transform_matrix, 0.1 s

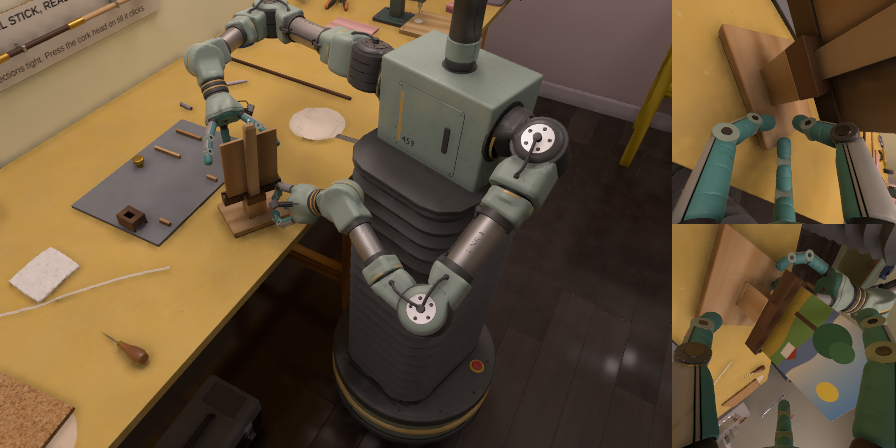R 359 -325 159, 23 74 -63, 12 62 77, 142, tips 0 -82 146, 79 45 143, -79 45 143. L 319 -239 39, 8 -82 -57, 5 -57 82, 24, tips 0 20 147, 17 -10 146, -17 -10 147. Base. Camera 862 524 921, -48 -51 -71, -72 69 0
right matrix: -0.965 0.124 0.231 0.359 0.256 0.625 0.738 -0.325 -0.053 0.771 -0.635 0.159; gripper: 0.142; thumb: 0.000 -0.082 0.146; index: 0.079 0.045 0.143; middle: -0.079 0.045 0.143
left matrix: 0.996 0.047 0.076 0.319 0.089 -0.566 -0.820 -0.239 0.004 0.823 -0.568 0.039; gripper: 0.024; thumb: 0.000 0.020 0.147; index: 0.017 -0.010 0.146; middle: -0.017 -0.010 0.147
base: 0.000 0.000 0.000

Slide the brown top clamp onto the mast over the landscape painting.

right matrix: -0.965 0.123 0.229 0.355 0.255 0.624 0.738 -0.343 -0.052 0.771 -0.634 0.165; index: 0.079 0.045 0.142; middle: -0.079 0.045 0.142
left matrix: 0.996 0.050 0.075 0.320 0.090 -0.569 -0.817 -0.239 0.002 0.821 -0.572 0.037; gripper: 0.029; thumb: 0.000 0.019 0.147; index: 0.018 -0.013 0.148; middle: -0.018 -0.014 0.149
